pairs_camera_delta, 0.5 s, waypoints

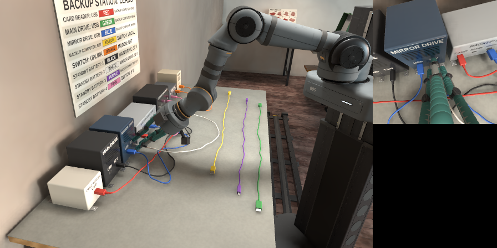R -169 66 978, -73 51 45, -12 -75 65, 24. Base. Camera 552, 1 -89 -45

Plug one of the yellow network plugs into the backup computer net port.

position x=+54 y=-30 z=-31 rotation rx=+0.1 ry=-5.8 rz=-3.2 grip=+4 | base forward=+0 left=+0 turn_left=+0.0
